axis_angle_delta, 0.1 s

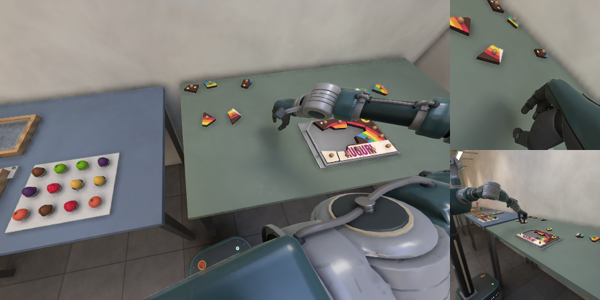R 437 -376 68, 0 0 -100, 100 -6 0, 14, tips 15 27 124, 15 68 126, 6 44 74, -10 40 66, -22 39 59. Base. Head -22 58. Camera 115 -31 572, 49 -19 -85, -38 -93 0

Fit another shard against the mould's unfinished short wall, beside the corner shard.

position: 4.7 3.3 -0.1; rotation: -0.01 -0.02 1.00 17.0; gripper: 1.4; thumb: 0.0 0.0 0.0; index: 0.0 0.0 0.0; middle: 0.0 -0.1 -0.1; ring: 0.0 0.0 0.0; little: 0.0 0.0 0.0
base: 0.0 0.0 0.0
